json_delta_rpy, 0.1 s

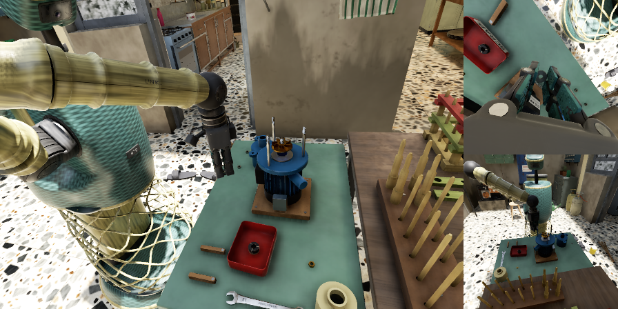R 569 -9 156, 0 0 -100, -65 76 0, 19. Camera 891 -493 597, -42 71 -57, 89 43 -13

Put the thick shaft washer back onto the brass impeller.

{"arm": {"position": {"x": 1.7, "y": 1.4, "z": 27.1}, "grip": 0.10}}
